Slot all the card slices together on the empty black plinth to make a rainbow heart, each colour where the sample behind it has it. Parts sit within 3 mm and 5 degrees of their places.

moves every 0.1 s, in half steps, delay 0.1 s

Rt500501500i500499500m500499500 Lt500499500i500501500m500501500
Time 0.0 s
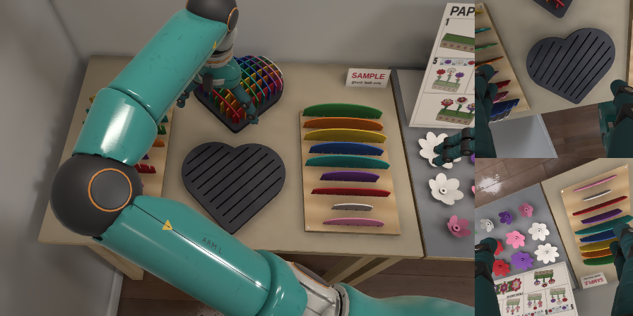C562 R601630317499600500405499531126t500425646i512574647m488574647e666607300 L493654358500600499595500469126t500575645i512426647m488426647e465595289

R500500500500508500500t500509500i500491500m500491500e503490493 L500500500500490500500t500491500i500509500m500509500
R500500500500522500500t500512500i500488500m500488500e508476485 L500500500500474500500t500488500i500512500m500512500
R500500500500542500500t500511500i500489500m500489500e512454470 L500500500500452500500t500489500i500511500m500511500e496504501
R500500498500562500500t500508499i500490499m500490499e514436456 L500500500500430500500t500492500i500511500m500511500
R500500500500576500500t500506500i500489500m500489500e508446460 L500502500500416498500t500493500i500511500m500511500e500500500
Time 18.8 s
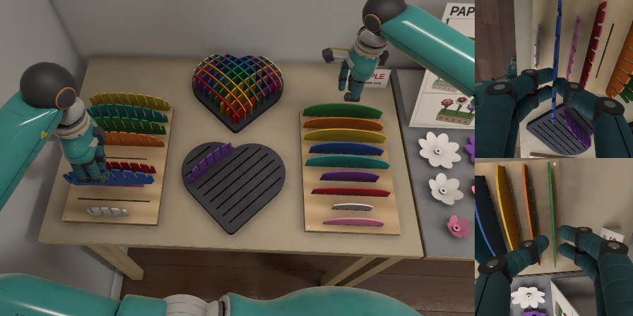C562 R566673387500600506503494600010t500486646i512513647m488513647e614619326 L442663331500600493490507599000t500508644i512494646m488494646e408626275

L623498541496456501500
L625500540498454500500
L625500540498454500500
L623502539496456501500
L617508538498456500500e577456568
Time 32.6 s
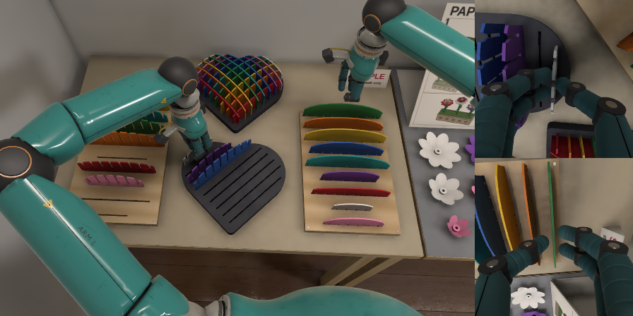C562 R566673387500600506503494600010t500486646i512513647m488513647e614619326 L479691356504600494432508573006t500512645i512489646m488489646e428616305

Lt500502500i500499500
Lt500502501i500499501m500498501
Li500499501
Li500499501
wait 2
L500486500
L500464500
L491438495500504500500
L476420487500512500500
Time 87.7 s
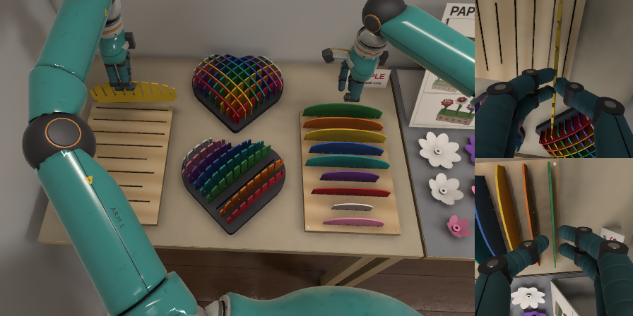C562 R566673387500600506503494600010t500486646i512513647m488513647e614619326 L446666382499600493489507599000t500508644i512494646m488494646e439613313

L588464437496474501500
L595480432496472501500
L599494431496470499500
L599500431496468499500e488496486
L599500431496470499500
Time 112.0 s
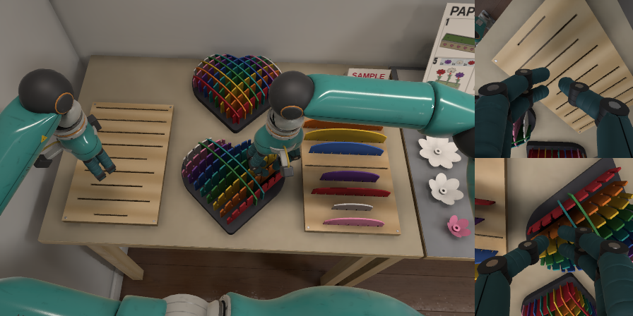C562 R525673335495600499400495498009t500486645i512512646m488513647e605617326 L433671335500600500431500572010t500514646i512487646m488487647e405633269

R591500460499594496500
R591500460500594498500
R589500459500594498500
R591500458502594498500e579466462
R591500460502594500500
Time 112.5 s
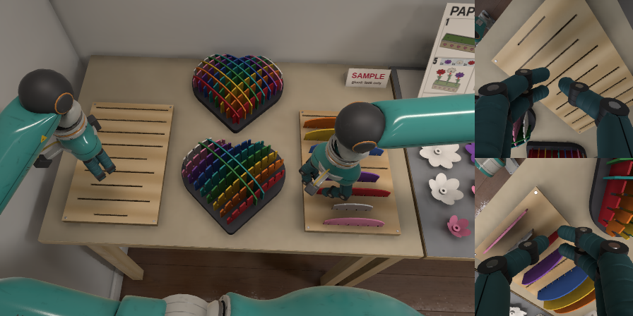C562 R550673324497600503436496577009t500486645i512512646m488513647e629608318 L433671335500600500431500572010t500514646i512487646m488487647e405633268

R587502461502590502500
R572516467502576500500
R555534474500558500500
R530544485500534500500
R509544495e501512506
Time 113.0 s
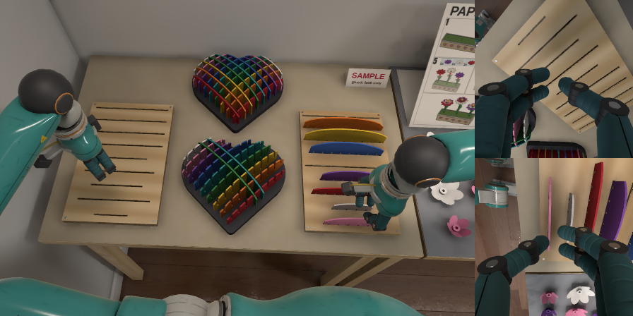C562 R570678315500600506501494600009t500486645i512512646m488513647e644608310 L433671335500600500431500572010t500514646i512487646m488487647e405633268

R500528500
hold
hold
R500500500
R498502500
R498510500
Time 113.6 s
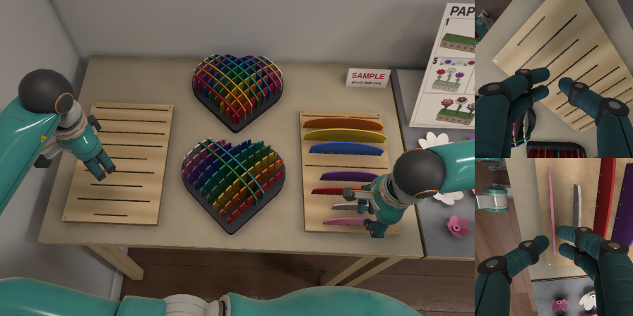C562 R570683315500600506503494600009t500486645i512512646m488513647e643609311 L433671335500600500431500572010t500514646i512487646m488487647e405633268

R498518500500500502500
R500520500
R500518500
R500516500
R500512500
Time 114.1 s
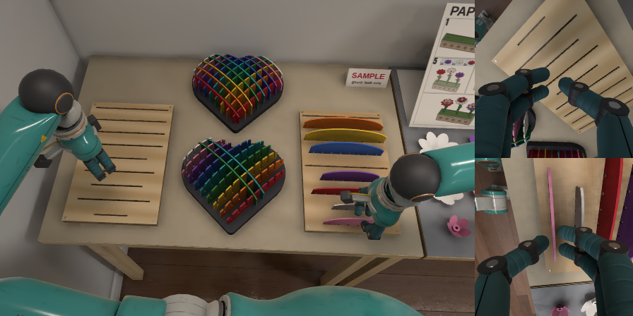C562 R570688315499600506503494600009t500486645i512512646m488513647e643612313 L433671335500600500431500572010t500514646i512487646m488487647e405633268

R500506500
R500502500
hold
hold
Rt500504500i500496500m500495500
hold
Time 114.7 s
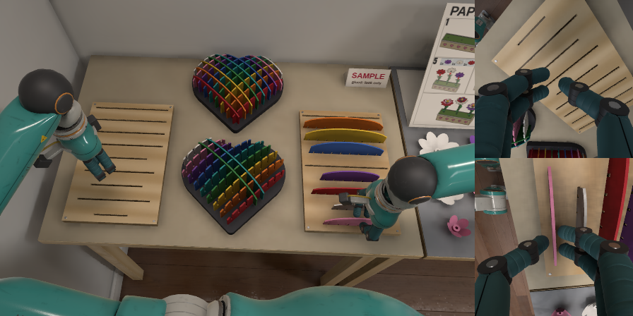C562 R570689315499600507503494600006t500488645i512511647m488511647e643612313 L433671335500600500431500572010t500514646i512487646m488487647e405633268

Rt500504500i500495500m500495500
Rt500504500i500495500m500495500
Rt500504500i500495500m500495500
Rt500504498i500498498m500497498
Rt500511494i500492496m500491495
Rt500518489i500487492m500486492
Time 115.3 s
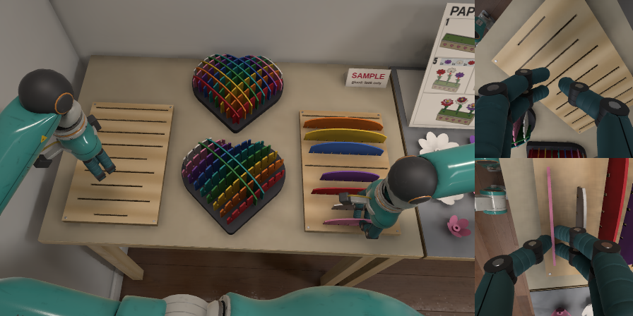C562 R570689315499600507503493600000t500491646i512507647m488507647e643612313 L433671335500600500431500572010t500514646i512487646m488487647e405633268

Rt500519489i500485493m500485492
Rm500484492
R500492500
R500476500
R500450500t500518491
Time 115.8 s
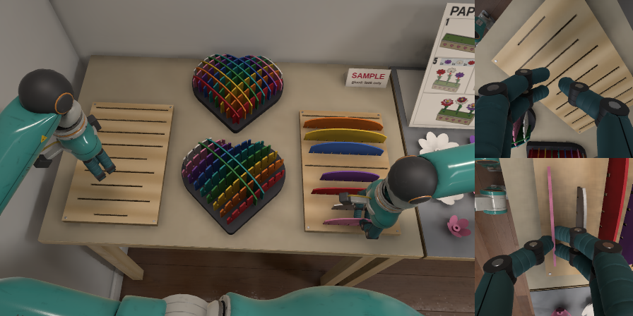C562 R570688315499600506503494600000t500492644i512507646m488507646e643611312 L433671335500600500431500572010t500514646i512487646m488487647e405633268

R500422500
R491412507500490500500
R478420517500474500500e486466490
R460444530500452500500e469484511
R442474543500426500500e452508533
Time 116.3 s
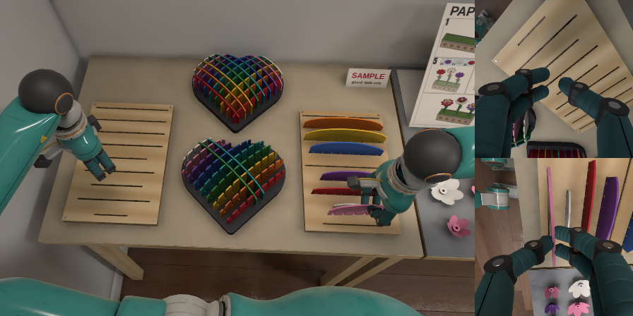C562 R567667318498600507489493599000t500492644i512507646m488506646e641603309 L433670334500600500431500572010t500514646i512487646m488487647e405633268

R433496550500410500500e442522543
R429500555500406500500
R427500555500406502500
R427500555500406502500
R427502555502406502500e428528531
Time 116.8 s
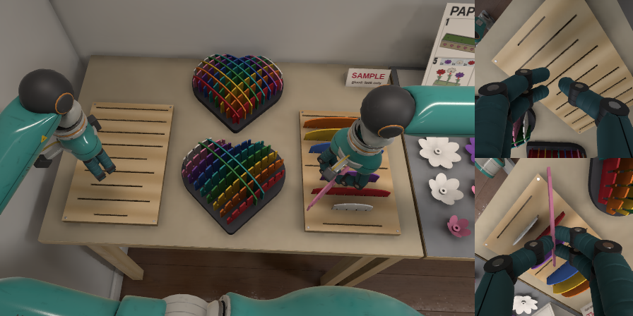C562 R547666332493600502418493557000t500492644i512507646m488506646e624611321 L433671335500600500431500572010t500514646i512487646m488487647e405633268

R425502555502406502500e421526526
R427500553502406502500e420524520
R427500553502406502500
R427502553502406502500
R431506553500408502500
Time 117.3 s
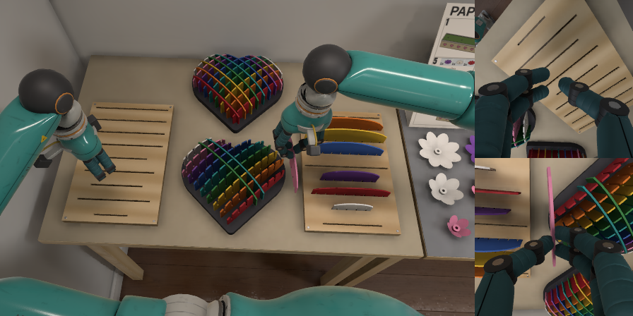C562 R527666347493600497405492471000t500492644i512507646m488506646e599619326 L433671335500600500431499572010t500514646i512487646m488487647e405633269

R446514542502426502500
R467528525502458502500
R486526512502482500500
R497512505
hold
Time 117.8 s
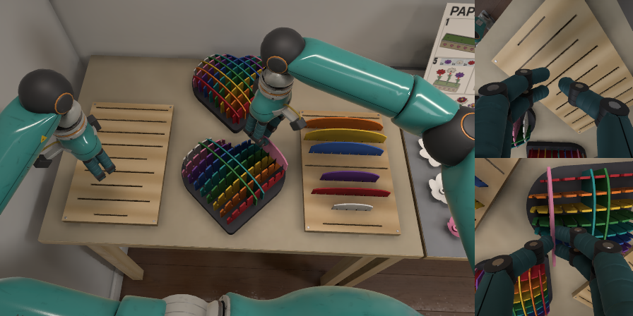C562 R517671354494600494428492432000t500492644i512507646m488506646e587624326 L433671335500600500431500572010t500514646i512487646m488487647e405633269

hold
R500506500502500502500e506498501
R500512500501498504500e508500503
R500516500
R500520500
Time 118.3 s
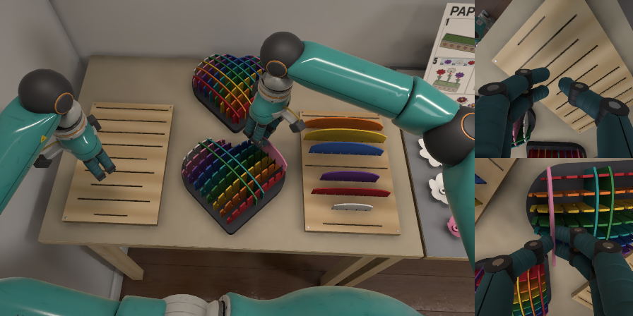C562 R517673355493600495428491431000t500492644i512507646m488506646e588624326 L433671335500600500431500572010t500514646i512487646m488487647e405633268

R500524498
R500522500
R500522500
R500522500
R500522500
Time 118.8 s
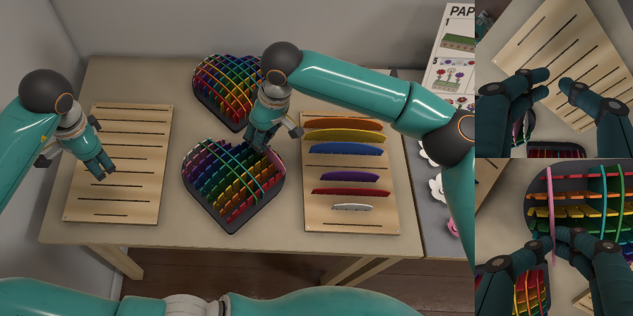C562 R516679354493600494428491431000t500492644i512507646m488506646e589628327 L433671335500600500431500572010t500514646i512487646m488487647e405633268

R500520500
R500514500
hold
hold
hold
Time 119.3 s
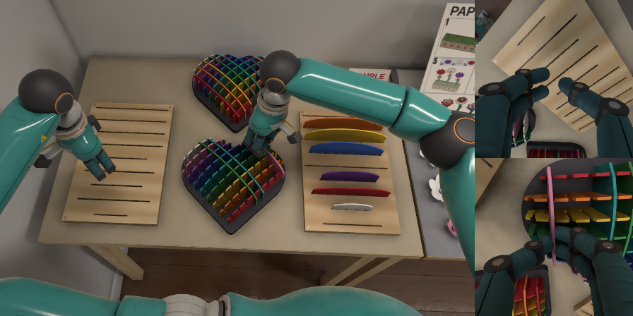C562 R517682355493600494428491431000t500492644i512507646m488506646e589629327 L433671335500600500431500572010t500514646i512487646m488487647e405633268

hold
R500500500t500509496i500492497m500492497
Rt500501500i500499500m500499500
Rt500499500i500501500m500501500
Rt500497500i500503500m500503500
Rt500497499i500503499m500503499
hold
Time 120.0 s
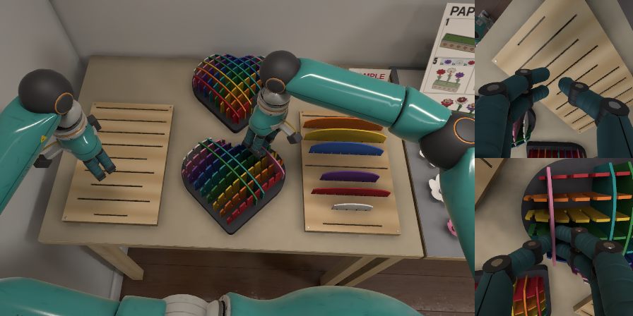C562 R517682354493600494428491431002t500489645i512509646m488509647e589629327 L433671335500600500431500572010t500514646i512487646m488487647e405633268

Rt500499500i500502500m500503500
Rt500499501i500502501
Rt500499501
Ri500502500
Rt500499500i500501500
Rm500501500
Rt500499500
R500488500
R500466500
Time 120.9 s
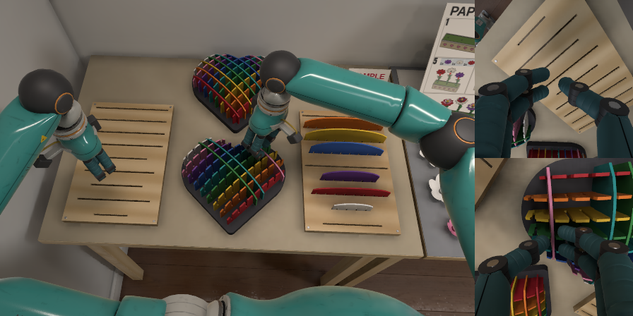C562 R517682354493600494428491431009t500486645i512513646m488513646e589629327 L433671335500600500431500572010t500514646i512487646m488487647e405633268

R512456496500516498500
R533462491499546496500e536468501
R553474488499572494500e557468500
R562488485499586494500e567476500
R566498482499592494500e570482498
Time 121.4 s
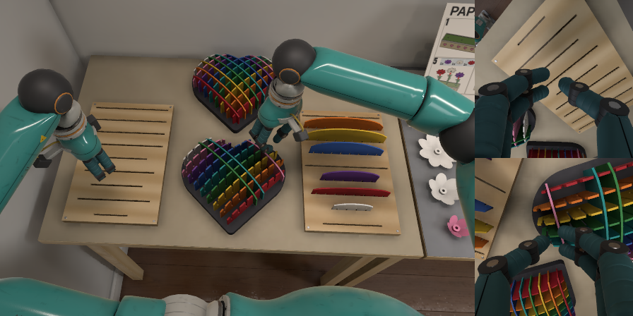C562 R525673353494600497407493465009t500486645i512513646m488513646e600622327 L433671335500600500431500572010t500514646i512487646m488487647e405633268

R568500482499594494500e568480494
R566502482499594496500e567480490
R566500484502596498500
R566500484502596498500
R566500482502594498500
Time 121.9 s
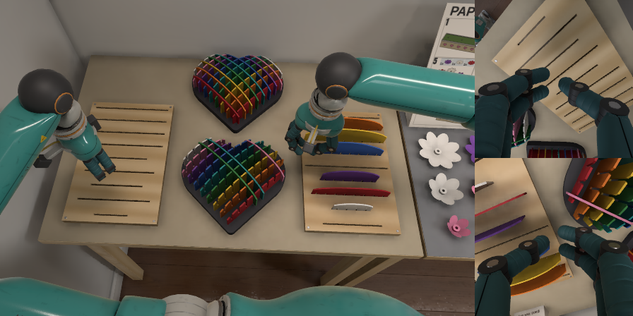C562 R545673347497600502419496559009t500486645i512513646m488513646e619616324 L433671335500600500431500572010t500514646i512487646m488487647e405633268

R566500482502594498500e561474475
R566500482502596500500e558472471
R562506483502590502500
R553516486502580502500
R537530493502556500500
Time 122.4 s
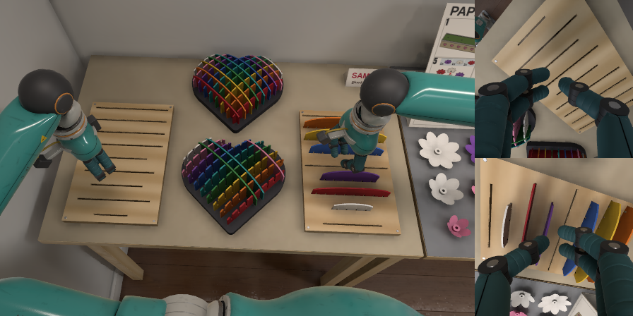C562 R563675343499600506491494599009t500486645i512513646m488513646e635612317 L433671334500600500431500572010t500514646i512487646m488487647e405633269

R518544495500526500500
R506538497
R502518500
hold
hold
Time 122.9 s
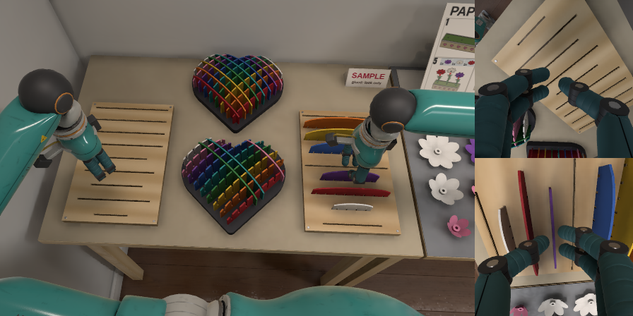C562 R565682342500600506503494600009t500486645i512513646m488513646e637615318 L433671335500600500431500572010t500514646i512487646m488487647e405633269

R500512500
R500526500502498502500
R500528500
R500520500500500500500e498504502
R500512500
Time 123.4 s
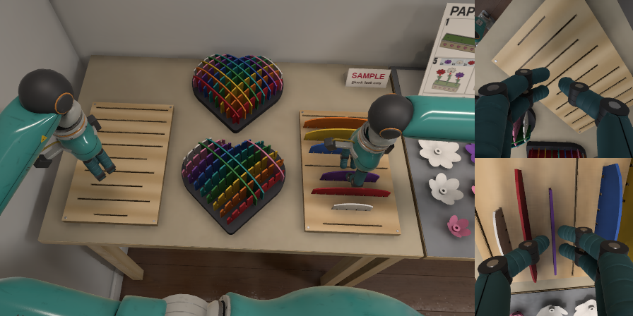C562 R565687342499600507502493600009t500486645i512513646m488513646e637617318 L433671335500600500431500572010t500514646i512487646m488487647e405633269

hold
hold
hold
Rt500505500i500495500m500496500
hold
Rt500505500i500495500m500496500
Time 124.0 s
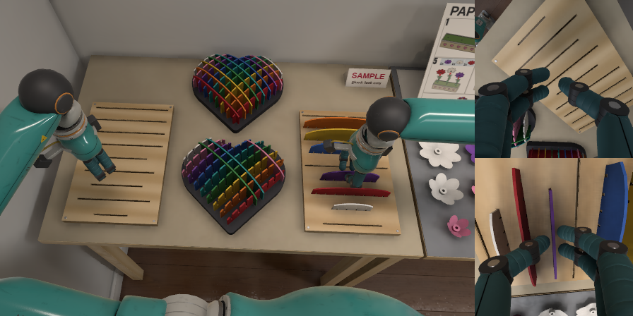C562 R565688343500600507502493600003t500489645i512510647m488511646e637617318 L433671335500600500431500572010t500514646i512487646m488487647e405633269

Rt500505500i500495500m500496500
Rt500499500i500499500m500496500
Rt500499500m500498500
R500492500t500509496i500493497m500495498
R500476500t500518491i500487494m500490495
R500450500t500523488i500483492m500486493
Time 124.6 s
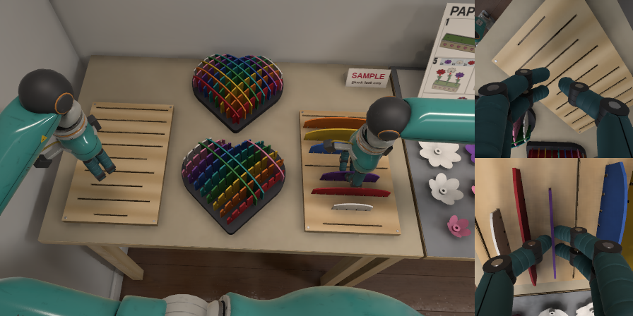C562 R565685342500600507502493600000t500492645i512507647m488507646e637616318 L433671335500600500431500572010t500514646i512487646m488487647e405633269

R500424500t500520489m500485493
R492414501500492500500m500485492
R478422501500476500500e481462493
R462444503500452500500
R448472506500428500500
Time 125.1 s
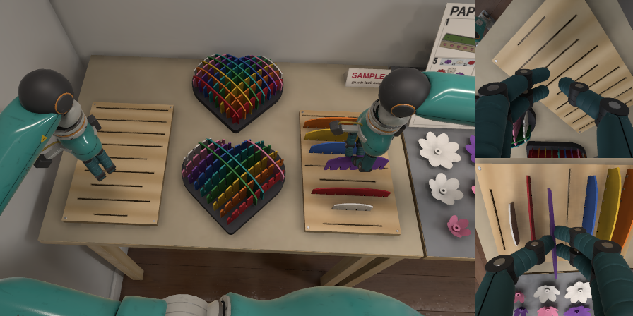C562 R562666343498600507489493599000t500493645i512507647m488507646e633608316 L433670335500600500431500572010t500514646i512487646m488487647e405633269

R442492506500412500500
R436498507500408500500
R434500508500408500500e445518524
R434500508500408502500e442514521
R434502508500406502500e442518519
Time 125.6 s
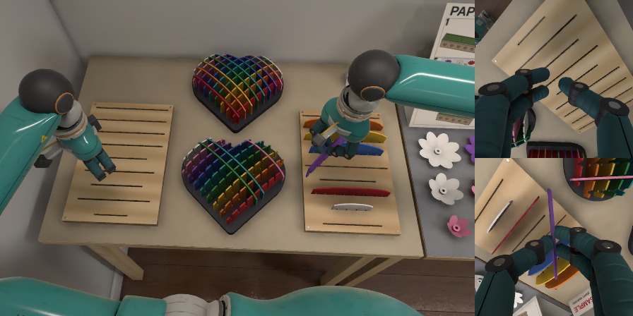C562 R545664344494600504419493558000t500493645i512507647m488507646e619612323 L433671335500600500431500572010t500514646i512487646m488487647e405633269

R434502508500406502500e438520517
R434500508500408502500e435520513
R432498506502408502500e429520510
R434502506502408500500e428516504
R436504505500410502500e425512501
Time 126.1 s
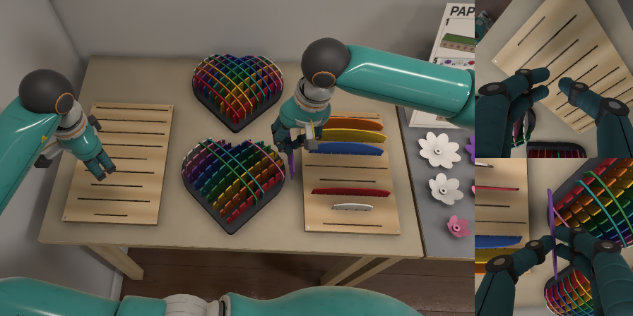C562 R525664346493600497407492465000t500493645i512507647m488507646e600618326 L433671335500600500431499572010t500514646i512487646m488487647e405633269

R446512506500426502500
R466520505502452500500
R484516502502476500500
R496508499
R500502500
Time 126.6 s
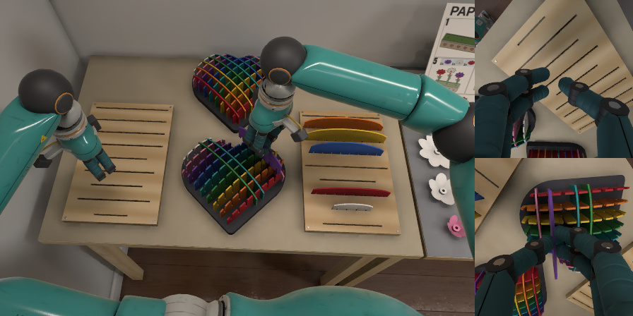C562 R516668347494600494428492431000t500493645i512507647m488507646e590621326 L433671335500600500431500572010t500514646i512487646m488487647e405633268

R500500500500500502500
hold
hold
R502506500
R502512500498502502500
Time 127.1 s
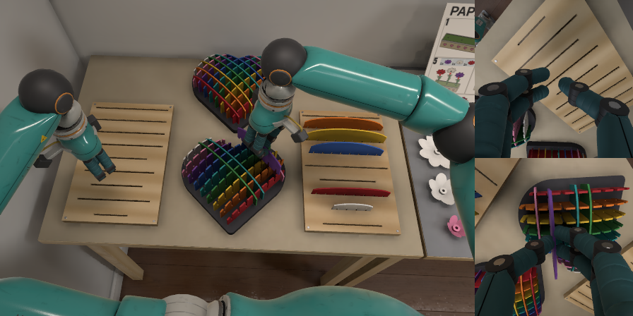C562 R516668347493600495428492431000t500493645i512507647m488507646e590621326 L433671335500600500431500572010t500514646i512487646m488487647e405633268

R500518500
R500522498
R500526498
R500526500
R500524500
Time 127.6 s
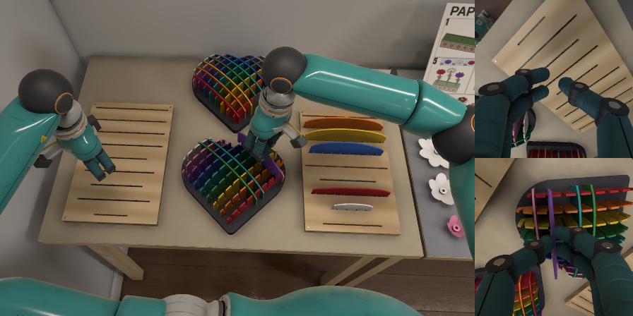C562 R516674347492600494427490432000t500493645i512507647m488507646e592625327 L433671335500600500431500572010t500514646i512487646m488487647e405633268

R500524500
R500526500
R500524500
R500516500
hold
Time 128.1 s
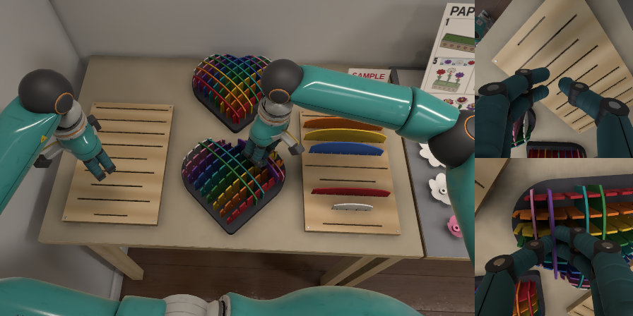C562 R516681347493600494427490432000t500493645i512507647m488507646e592629328 L433671335500600500431500572010t500514646i512487646m488487647e405633268

Rt500519490i500483491
hold
hold
hold
hold
Rt500510495i500491496m500492496
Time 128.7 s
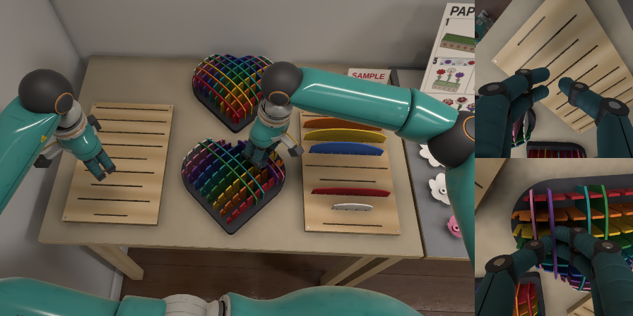C562 R516681347493600494427490432000t500493645i512507646m488507646e592629328 L433671335500600500431500572010t500514646i512487646m488487647e405633268

Rt500501500i500499500m500499500
Rt500498500i500501500m500501500
Rt500498500i500503500m500503500
Rt500497499i500504499m500504499
Rm500503500
Rt500497500i500503500
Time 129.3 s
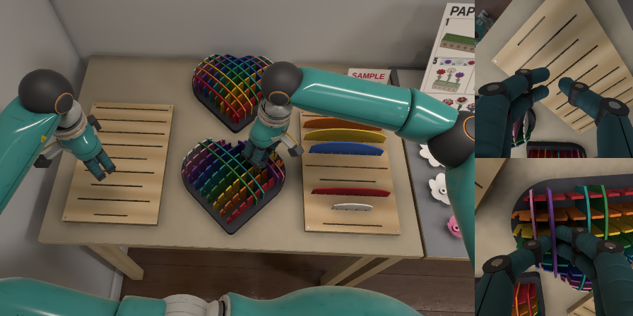C562 R516681347493600494427490432004t500489645i512510646m488511646e592629328 L433671335500600500431500572010t500514646i512487646m488487647e405633268

hold
Rm500501500
hold
Rt500499500m500501500
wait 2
R502478500
R510458499500504500500e508470497
R529462494500536498500e530468500
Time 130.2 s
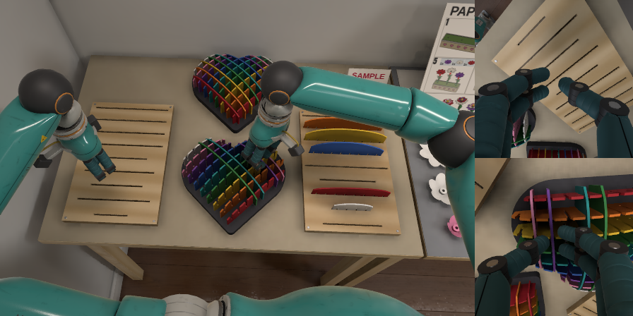C562 R517677347492600494427490432009t500486645i512513646m488513646e593626327 L433671335500600500431500572010t500514646i512487646m488487647e405633268

R551478487499570494500e552472498
R564490483499588494500e566478498
R570498480499594494500e572482496
R572500481499596494500e568480492
R572500481499596494500e567474486
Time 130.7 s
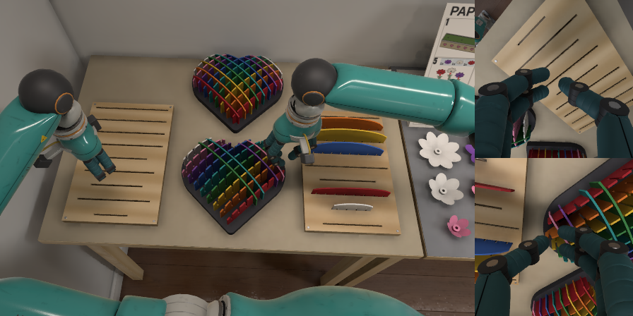C562 R532673343494600498400494497009t500486645i512513646m488513646e611620326 L433671335500600500431500572010t500514646i512487646m488487647e405633268

R572500481499596496500
R572500481500596498500
R572498481502596498500
R572500479502596498500e562474471
R570500480502594500500e562474467
